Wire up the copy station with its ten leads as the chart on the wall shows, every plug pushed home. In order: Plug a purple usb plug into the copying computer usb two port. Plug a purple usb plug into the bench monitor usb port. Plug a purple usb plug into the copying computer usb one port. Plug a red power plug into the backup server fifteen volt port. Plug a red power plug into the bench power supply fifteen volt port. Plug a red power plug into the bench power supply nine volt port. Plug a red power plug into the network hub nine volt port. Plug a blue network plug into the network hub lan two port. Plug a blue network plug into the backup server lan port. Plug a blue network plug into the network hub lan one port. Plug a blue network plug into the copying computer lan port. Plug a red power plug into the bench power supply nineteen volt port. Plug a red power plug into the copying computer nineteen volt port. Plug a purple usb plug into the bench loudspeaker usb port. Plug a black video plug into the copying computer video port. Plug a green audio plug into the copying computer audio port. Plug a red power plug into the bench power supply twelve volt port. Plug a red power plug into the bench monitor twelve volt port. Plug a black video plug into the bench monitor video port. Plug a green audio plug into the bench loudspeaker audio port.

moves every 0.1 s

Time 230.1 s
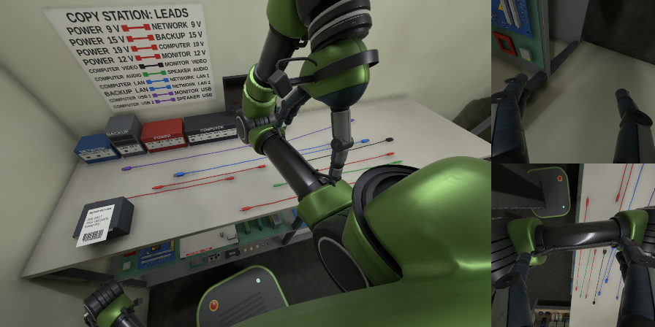C551 R528552303500600500460500591126t500425646i512574647m488574647e509575348 L378713243455588516532533411126t500575645i512426647m488426647e469656202 E476550

R501500499
R501498499 L500498499
R501493499e500494500 L500493499e500494500
R500486499e500487500 L501486499e500487500
R500479499e499480500 L501479500e500479500
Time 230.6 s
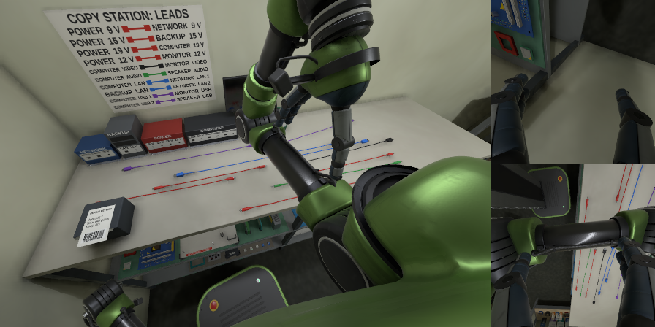C551 R528551303500600500460500591126t500425646i512574647m488574647e509574348 L378712243455588516532533411126t500575645i512426647m488426647e470655202 E476550

R500473498e499474500 L501473500e500475500
R501468498e500469500 L500468500e499473500
R501467499e500468500 L500467499e500472500
R501469499e500470500 L500468499e500472500
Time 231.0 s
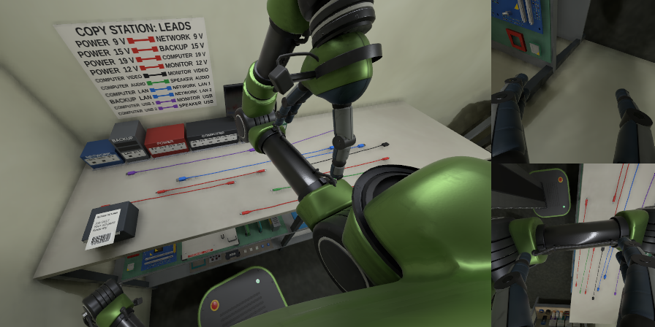C551 R528550303500600500460500591126t500425646i512574647m488574647e508574348 L378711243455588516532533411126t500575645i512426647m488426647e469656202 E476550

R501471499e500472500 L500471499e500472500
R500471499e500472500 L500472500e499472500
R500471499e500472500 L500472500e499472500
R500471499e500472500 L500471500e499472500
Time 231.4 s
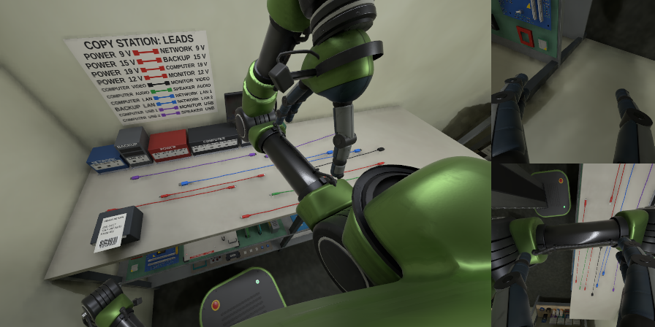C551 R528550303500600500460500591126t500425646i512574647m488574647e508574348 L378711243455588516532533411126t500575645i512426647m488426647e469656202 E476550

R501472499e500473500 L500471499e500472500
R501472499e500473500 L500471499e500472500
R501473499e500474500 L501473499e500472500
R501473499e500474500 L501473499e500472500
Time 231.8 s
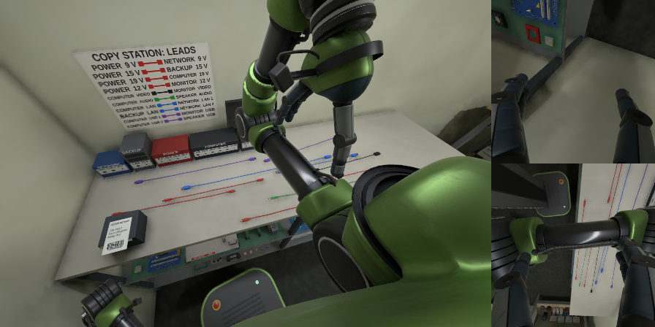C551 R528550303500600500460500591126t500425646i512574647m488574647e509574348 L378711243455588516532533411126t500575645i512426647m488426647e469656202 E476550

R501472499e500473500 L501472499e500472500
R501471498e500472500 L500471499e499472500
R500472498e500473500 L500472500e499472500
R500476498e500477499 L500476500e499472500
